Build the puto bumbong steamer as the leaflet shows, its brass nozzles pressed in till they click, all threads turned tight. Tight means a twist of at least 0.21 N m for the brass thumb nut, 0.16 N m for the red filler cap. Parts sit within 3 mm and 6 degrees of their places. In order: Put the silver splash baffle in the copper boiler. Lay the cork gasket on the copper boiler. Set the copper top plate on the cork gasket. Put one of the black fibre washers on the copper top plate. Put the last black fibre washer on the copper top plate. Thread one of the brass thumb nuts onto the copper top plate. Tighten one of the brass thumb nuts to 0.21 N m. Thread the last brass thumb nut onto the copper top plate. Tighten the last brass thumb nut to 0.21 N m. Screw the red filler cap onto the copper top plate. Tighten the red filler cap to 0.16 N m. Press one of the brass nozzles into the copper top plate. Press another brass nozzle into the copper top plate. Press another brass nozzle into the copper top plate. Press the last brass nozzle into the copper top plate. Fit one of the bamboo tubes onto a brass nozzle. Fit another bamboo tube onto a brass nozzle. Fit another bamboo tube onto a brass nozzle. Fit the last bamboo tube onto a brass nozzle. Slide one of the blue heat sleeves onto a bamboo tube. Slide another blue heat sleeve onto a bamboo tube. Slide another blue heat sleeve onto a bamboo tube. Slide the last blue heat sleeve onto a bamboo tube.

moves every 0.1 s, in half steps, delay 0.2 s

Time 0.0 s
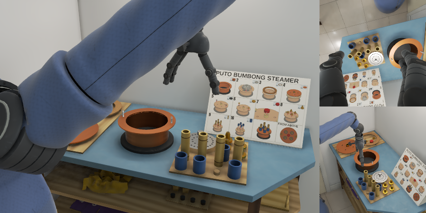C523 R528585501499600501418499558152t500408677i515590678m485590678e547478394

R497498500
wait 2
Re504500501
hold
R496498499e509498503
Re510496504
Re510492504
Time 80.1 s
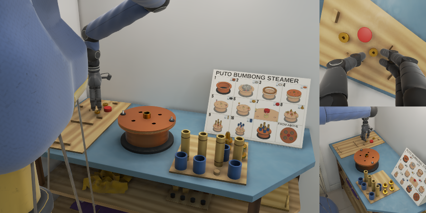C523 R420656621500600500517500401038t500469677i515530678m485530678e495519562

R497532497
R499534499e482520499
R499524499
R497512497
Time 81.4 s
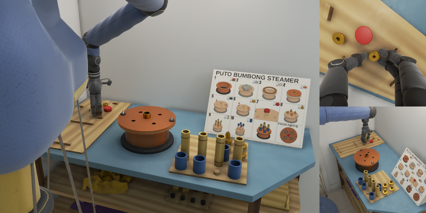C523 R420663621500600500518501402031t500472677i515525678m485526678e493523561

Rt500506500i500495500m500495500
Rt500506500i500495500m500495500
Rt500501500i500499500m500495500
Rt500506497i500496498m500497498
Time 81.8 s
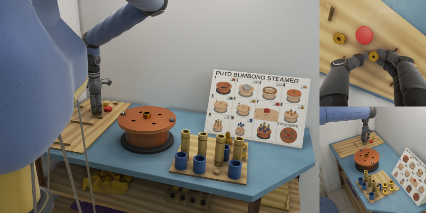C523 R420663621500600501518501402021t500477677i515520678m485520678e493523561

Rt500512495i500492497m500493497
Rt500517494i500489496m500490496
R498496496t500515494
R500482497i500489496
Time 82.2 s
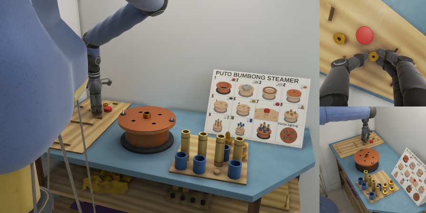C523 R420663621500600500518501402018t500479676i515519678m485519678e493523561

R503466494t500513495i500488496m500489496
R515446484499492499500
R529434472499482499500
R553430456500470500500
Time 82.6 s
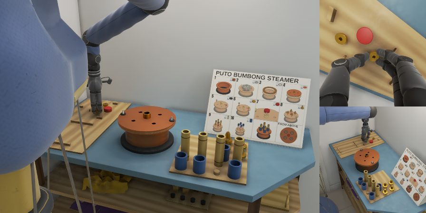C523 R421660620500600500518500402016t500480676i515519678m485519678e495521561

R574432440500458500500
R587440429497452500500
R592448424497450500500e597442468
R592456424497450500500e594444462
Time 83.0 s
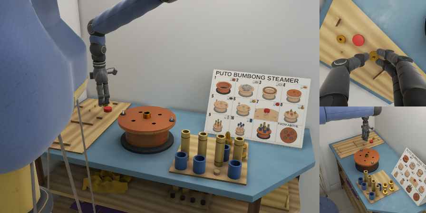C523 R432646611500600501539501408016t500480676i515519678m485519678e511508559

R593460423497448500500e595448455
R596464420497446500500e592456450
R597468419497446500500e595456444
R597472419497446500500
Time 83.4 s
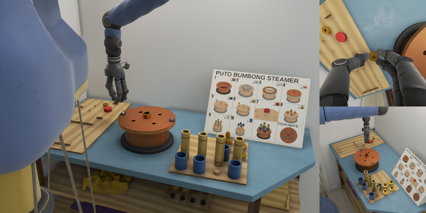C523 R450637597500600501567501426016t500480676i515519678m485519678e534495550

R599476417499446499500
R599474420499446499500
R597480419497446500500
R596484420497446500500e580478416
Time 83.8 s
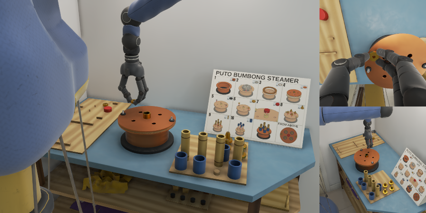C523 R474630577500600501593500464016t500480676i515519678m485519678e555486535

R597488419499446499500e577478411
R594492421499448499500
R589496424499450499500
R572504436499458499500e564524404
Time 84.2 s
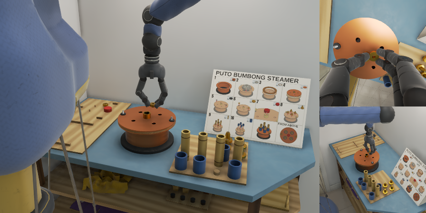C523 R496627559500600501600500505016t500480676i515519678m485519678e574480516

R555510451499466499500e553548415
R536514468499478499500e535546443
R518514484499490499500e516528474
Re505516489
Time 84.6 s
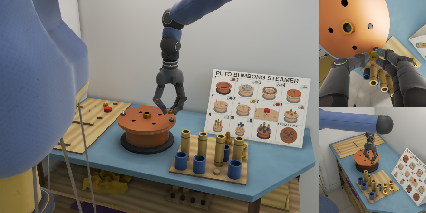C523 R513629544500600500593500537016t500480676i515519678m485519678e588485494

R499500499
hold
hold
R493496507
